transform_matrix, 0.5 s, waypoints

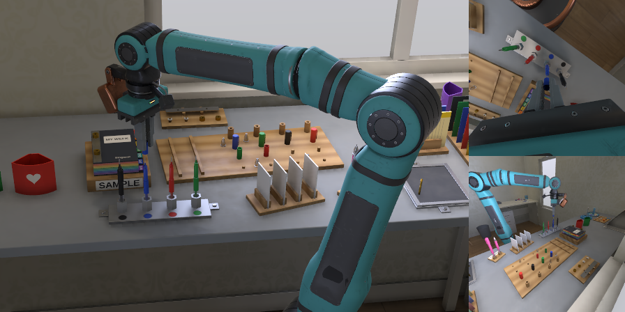R 215 392 183, -1 -1 -100, -90 44 0, 12. Camera -1189 -23 1047, 84 13 -52, 17 -98 3
matrix: -0.439 -0.898 -0.006 0.215 -0.898 0.439 -0.011 0.392 0.012 0.001 -1.000 0.183; gripper: 0.012

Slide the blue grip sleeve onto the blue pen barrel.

matrix: -0.447 -0.894 0.000 0.214 -0.894 0.447 -0.014 0.393 0.013 -0.007 -1.000 0.165; gripper: 0.000
